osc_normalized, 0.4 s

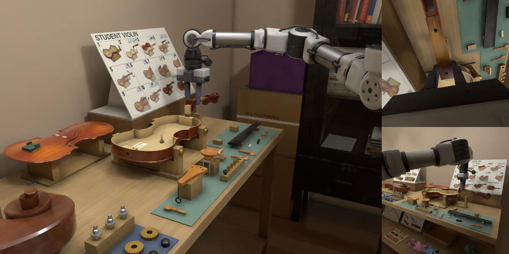R 805 -270 139, 0 0 -100, -97 24 0, 30. Base. Camera 497 931 464, 24 -91 -33, -97 -25 0

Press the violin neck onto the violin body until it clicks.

[0.007, 0.030, -0.039, -0.006, 0.000, -0.003, 1.00, 0.000, 0.000, 0.000]
